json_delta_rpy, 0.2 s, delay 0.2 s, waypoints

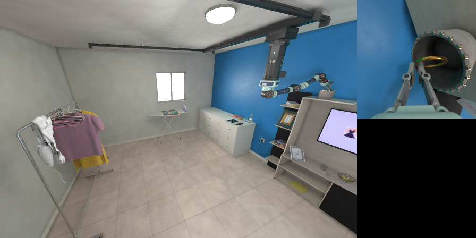R 614 -490 1715, 57 -47 -68, -52 43 -74, 6. Base. Camera -1996 -683 1938, 53 77 -36, 82 -57 -2

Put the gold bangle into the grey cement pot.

{"arm": {"position": {"x": 2.4, "y": -2.2, "z": -31.3}, "rotation": {"roll": 1.2, "pitch": 1.0, "yaw": 0.0}, "grip": 0.00}, "base": {"forward": -0.2, "left": 0.1, "turn_left": 0.0}}
